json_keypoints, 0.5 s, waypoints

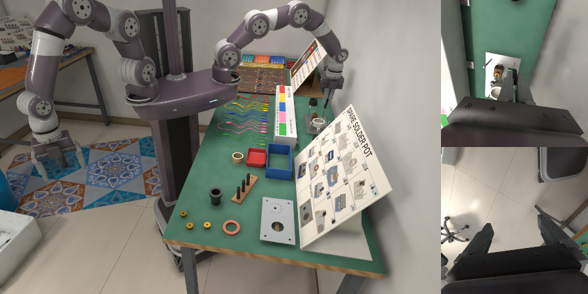R 238 -499 940, 0 0 -100, 0 100 0, 94. L 248 642 905, 0 0 -100, 64 77 0, 11. Base. Camera 1022 -396 1482, -70 40 -58, 50 87 0
{"right": {"points": [238.3, -499.0, 1060.0, 238.1, -555.9, 940.0, 238.1, -441.9, 940.0]}, "left": {"points": [247.2, 642.3, 1024.6, 257.7, 654.2, 904.7, 237.9, 630.5, 904.6]}, "base": [0.0, 0.0, 0.000]}

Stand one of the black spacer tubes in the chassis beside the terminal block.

{"right": {"points": [238.4, -498.7, 1060.0, 238.3, -555.7, 940.0, 238.2, -441.7, 940.0]}, "left": {"points": [247.0, 642.6, 980.4, 256.6, 653.8, 860.5, 238.5, 632.1, 860.3]}}
